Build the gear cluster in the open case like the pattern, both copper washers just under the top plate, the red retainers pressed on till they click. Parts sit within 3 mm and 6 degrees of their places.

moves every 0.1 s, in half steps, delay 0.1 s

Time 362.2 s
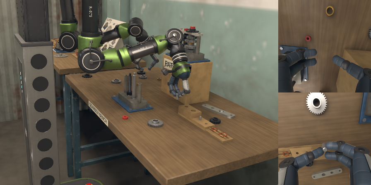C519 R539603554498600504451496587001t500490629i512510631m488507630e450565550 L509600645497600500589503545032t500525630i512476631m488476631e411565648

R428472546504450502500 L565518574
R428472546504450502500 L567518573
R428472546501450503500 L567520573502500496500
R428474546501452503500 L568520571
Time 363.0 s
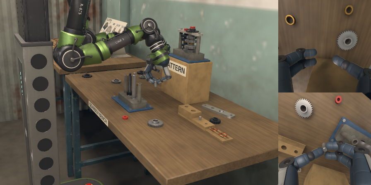C519 R515594570493600503411493544001t500490630i512510631m488507630e430561537 L533608669498600500589501545032t500525630i512476631m488476631e433561652

R428484546503450503500 L564534561
R431488545503452503500 L560538556
R440500538501458503500 L544540543502500496500
R453510531501468503500 L529536527
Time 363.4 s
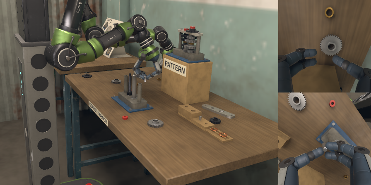C519 R505592577491600502403491522001t500490630i512510631m488507630e427559530 L542613678499600500589501545032t500525630i512476631m488476631e441558655

R469510519501480503500 L514524513
hold
R492502503
L500500500
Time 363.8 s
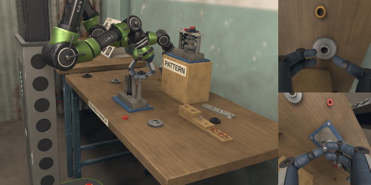C519 R500594580490599501401490511001t500490630i512510631m488507630e427557525 L545617680500600500589500545032t500525630i512476631m488476631e444557657

hold
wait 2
R500500500502500496500 L497506501
R500502500504500495500 L497514501
R499504502 L497526501498500499500
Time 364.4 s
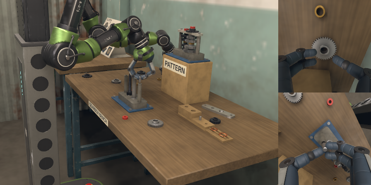C519 R501594580491600501401490510001t500490630i512510631m488507630e426557524 L545618681500600500589500545032t500525630i512476631m488476631e444557657

R497508501 L497532501
R498510499 L498532499
R498514499 L498528499
R498516499 L498522499
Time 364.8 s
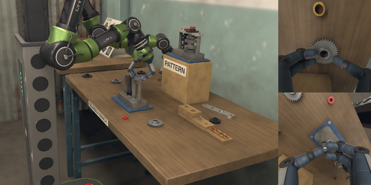C519 R501595580492600503401491510001t500490630i512510631m488507630e425556524 L545623681500600499589500545032t500525630i512476631m488476631e445556657

R498518499 L498518499
hold
hold
hold
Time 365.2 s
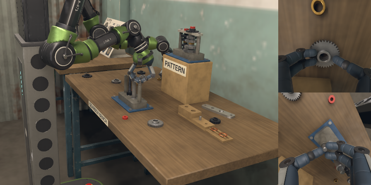C519 R501598580492600503401491510001t500490630i512511631m488507630e425556523 L545626681500600499589500545032t500525630i512476631m488476631e445556657

hold
Ri500497498 Lt500495500i500504500m500504500
Rt500501500i500499500 Li500505500m500505500
R497498501t500499500i500501500m500501500 Lt500495500i500505500m500505500
R497496501t500497500i500502500m500503500 Lt500495500i500505500m500505500
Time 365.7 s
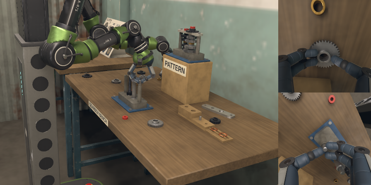C519 R501598580492600503401491510001t500490630i512511631m488507630e425556523 L545626681500600499589500545025t500521630i512479631m488479631e445556657

R497488501t500496500i500503500m500504500 Lt500495500i500505500m500505500
R498480499t500495500i500504500m500505500 Lt500500499i500502500m500500499
R498470499t500494500i500505500m500507501 Lt500496497i500503498m500503498
R498464499m500506501 Lt500492495i500506497m500506497
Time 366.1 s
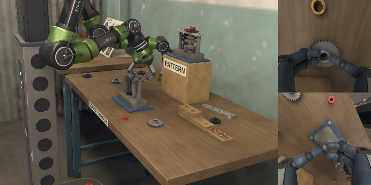C519 R501595580492600503401491510012t500485630i512515631m488512630e425556524 L545626680500600499589500545021t500520630i512481631m488481631e445556657

R497472501t500497499 Li500505497
R498482499m500503500 Li500506497
hold
Rm500501500 Lt500495498m500506497
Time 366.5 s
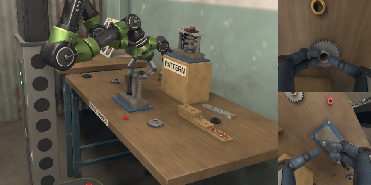C519 R501592580492600503401491510018t500482629i512517631m488516630e426557524 L545626681501600499589500545017t500516627i512482631m488481631e445556657

Lm500507497
R497500501 Lt500494498i500507497
R511500496500506500500t500492500i500508499m500509500 L497496501t500493497
R532498488502514501500t500489500i500511499m500511500 L496490498i500508496m500508496
R554496479504524502500 L493480497i500507496
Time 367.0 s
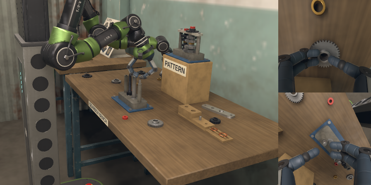C519 R502592579491600503401491513029t500476629i512523631m488522630e426558526 L545626681501600499589500545017t500516628i512482631m488481631e445556657

R571496471508534502500 L486472491500502500500t500495497i500506497m500506497
R574496468510542502500i500502500 L481464484t500493496
R569498470513546501500 L471462478t500492496i500507497m500507497
R560498475515548500500 L462458472500504500500t500493496i500506497m500506497
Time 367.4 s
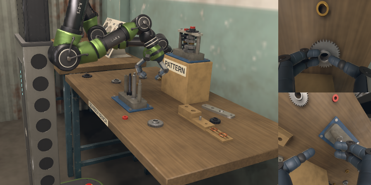C519 R514591575491599511406488533040t500471629i512528630m488528630e429561537 L543621679501600499590500544017t500516628i512482631m488482630e441558656

R552500478515546500500 L458458467t500492496m500507497
R546500482515546500500 L456458466500504500500t500491495i500507497
R542500484515546500500 L455460464500504500500
R539502487516546499500 L455460464499504502500m500508497
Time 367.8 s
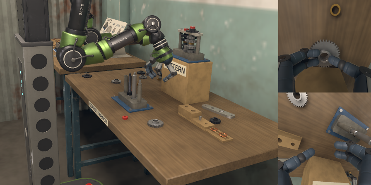C519 R522592573494598520416484552040t500471629i512528630m488528630e433562542 L537616674501600500590499543017t500516628i512482631m488482631e436560654

R538502489516546499500 L452462465499504502500i500508496
R536502490516544499500 L452462465499504502500
R533502491516544499500 L453464463500506500500
R533502491514544498500 L453464463
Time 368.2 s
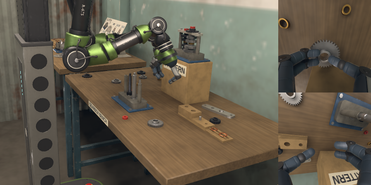C519 R529592571502595531434478572040t500471629i512528630m488528630e437564546 L529609667500600500592500540017t500516628i512482631m488482631e427563652

R533502491514544498500 L451464464500506500500
R530502492514544498500 L451464464
R530502492514544498500 L451466464500504500500
R530502492514544498500 L453464463499504502500
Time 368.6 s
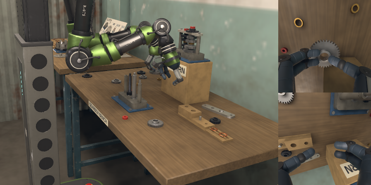C519 R534593570510593537451473582040t500471629i512528630m488528630e439564547 L522604662501600500593499538017t500516628i512482631m488482631e421564650

R529502489514544498500 L451466462499504502500
R527502488512544497500 L451466462499504502500
R527502488512546497500 L451466462500504500500
R527504488512546497500 L451466464500506500500t500490494
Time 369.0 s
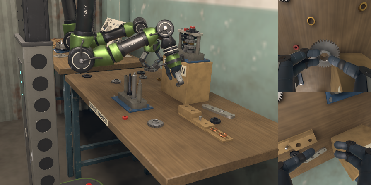C519 R539593569521589540472466590040t500471629i512528630m488528630e442564548 L515599656500600500593500536017t500516628i512482631m488482631e415565649

R526504486512546497500 L451464464
R526502486511544496500 L451466464500506500500
R525502485511544496500 L453466463
R523504484511544496500 L451466462500504500500
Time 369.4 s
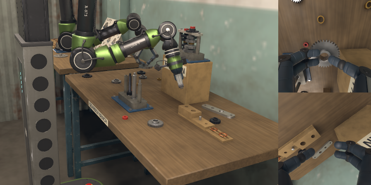C519 R544594566532586539495460592040t500471629i512528630m488528630e443565549 L507594650501600500594499533017t500516628i512482631m488482631e409565649

R524506482509546495500 L451466462500504500500
R523506480509546495500 L451466464499504502500
R521504479509546495500 L451466464499506502500
R519504478509546495500 L451466462
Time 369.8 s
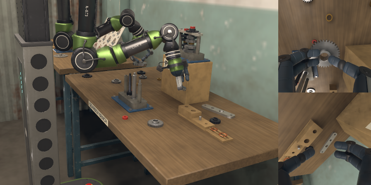C519 R549595563544583534517455588040t500471629i512528630m488528630e445565549 L499589644501600500595500531017t500516628i512482631m488482631e403565650

R519504478507546494500 L451466462500504500500
R518506475507546494500 L451466462500504500500
R514506474504546495500 L451468464
R513506473504546495500 L454470466499504502500
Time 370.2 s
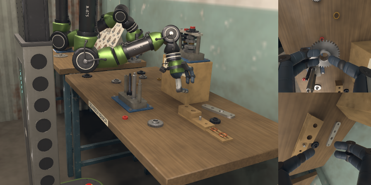C519 R552596559554580525537451579040t500471629i512528630m488528630e446565549 L492584638500600500596500528017t500516628i512482631m488482631e399565651

R511506472504546495500 L459472470500504500500
R510506474504544495500 L465476475
R506506477503536495500 L473482478500504500500
R503504484502526496500 L480486486
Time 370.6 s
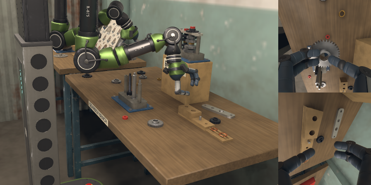C519 R555597555561579512554448566040t500471629i512528630m488528630e447565550 L486580634501600500596499526017t500516628i512482631m488482631e396565652

hold
L493494497
R498498499
hold
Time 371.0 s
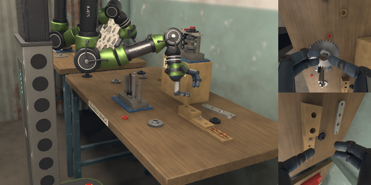C519 R555597553562578507559447561040t500471629i512528630m488528630e448565550 L484579632500600500597500525017t500516628i512482631m488482631e396565653

hold
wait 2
B501494505
B501484514
B502471524
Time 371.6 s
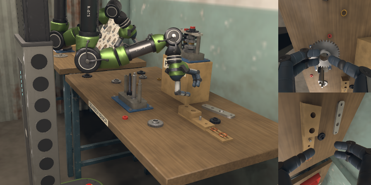C519 R556597554562578508558447561040t500471629i512528630m488528630e448565549 L484578632500600500596500526017t500516628i512482631m488482631e396565652

Lt500490493i500507497 B504461532
B506452539
B506445544
B507440548
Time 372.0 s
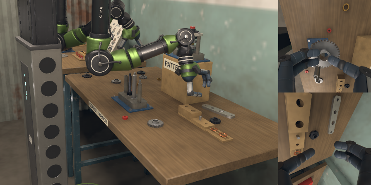C519 R569597553561578514552447567040t500471629i512528630m488528630e461565540 L489578624500600500593500536017t500516627i512482632m488481631e399565637

B508439551
B508440551
B507442548
B506447544
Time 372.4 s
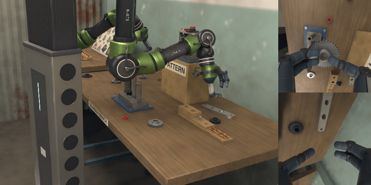C519 R591597556558578524540447575040t500471629i512528630m488528630e488565523 L500578612500600500586500551017t500516627i512482632m488481632e410565608

B505454539
B504463531
B503473522
B501485512
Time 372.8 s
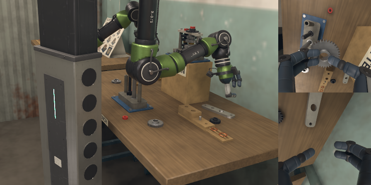C519 R602598559555578529533447578040t500471629i512528630m488528630e501565518 L507578607500600500581500559017t500516627i512482632m488481632e416565596

hold
hold
hold
hold
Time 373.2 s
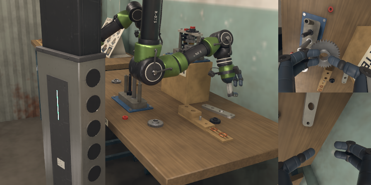C519 R603597560555578530532447578040t500471629i512528630m488528630e505565516 L507578607500600500580500560017t500516627i512482632m488481632e418565593

hold
R502500496 L502496496
R499490497e500492500 L499488497e500492500
R496476498e500478500 L496476498e500478500
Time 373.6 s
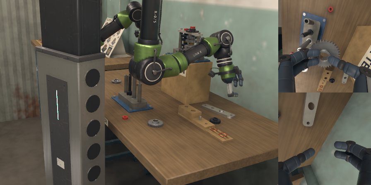C519 R604597560555578530532447578040t500471629i512528630m488528630e505565517 L508578606500600500580500560017t500516627i512482632m488481632e418565593

R496464500e500466500 L496464500e500466500
R496464500e500464500 L496464500t500491495i500508495m500509495e500464500
hold
hold
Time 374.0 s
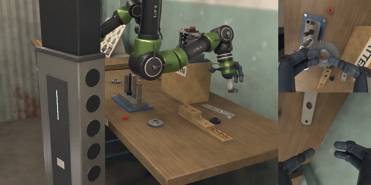C519 R603592560555578530532447578040t500471629i512528630m488528630e505560516 L507573607500600500580500560017t500516627i512482632m488481632e418560593

hold
hold
R506504507506506501500 L496496498
R514512517510514502500 L495498496
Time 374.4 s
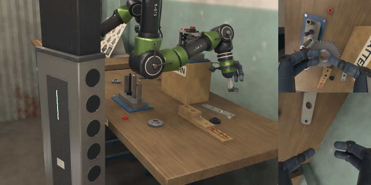C519 R603592560555578530532447578040t500471629i512528630m488528630e505560516 L508573607500600500580500560017t500516628i512482632m488481631e418559593

R523520531517524506500 L494500495
R530528540521532507500 L494500493
R533532544524536509500 L494502493500502500500
R534534545526538510500 L494502493
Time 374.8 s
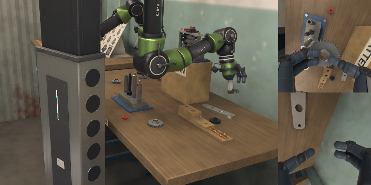C519 R607595565557577530544441568040t500471629i512528630m488528630e509560519 L507573606500600500580500560017t500516628i512482632m488481631e417559593

R533534544525540512500 L493502492
R532532541525542514500 L493502492500502500500
R528532539522542515500 L491502491
R526532539521542516500 L491502491500502500500
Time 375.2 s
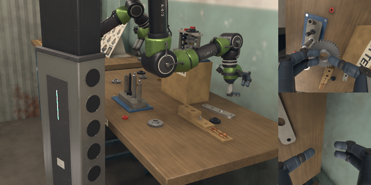C519 R613601572558577527561437547040t500471629i512528630m488528630e516560523 L506574605500600500581500559017t500516628i512482632m488481631e416559593

R521532536520542518500 L491504491
R519530535518544519500 L490504489500502500500
R515528534518544519500 L488504488
R512526532515542520500 L488504488500504500500
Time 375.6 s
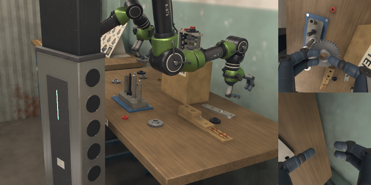C519 R617607578557580521576440524040t500471629i512528630m488528630e523559527 L505575603500600500582500558017t500516628i512482631m488482631e414559593

R508524530514542522500 L488506488
R506522529512540521500 L488506488
R503522528511540523500 L487506485500502500500
R500522529511540525500 L487506485500504500500
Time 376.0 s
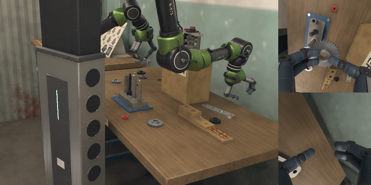C519 R619611583551585515586448500040t500471629i512528630m488528630e530557531 L503576602500600500582500557017t500516628i512482631m488482631e412558594

R498520528508540526500 L487506485
R494518526508538526500 L487506485
R493516525506538525500 L487508485500504500500
R491512524505538527500 L487508485
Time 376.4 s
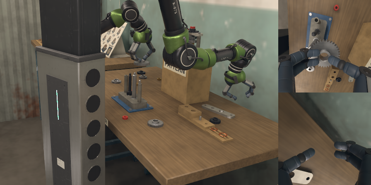C519 R618615587541591508590461478040t500471629i512528630m488528630e536555535 L502578599500600500583500555017t500516628i512482631m488482631e409558594

R486512525503536528500 L486508487500504500500
R486508525503536528500 L486506487
R482508525502536529500 L487506485499504497500
R482504525502538529500 L487506485
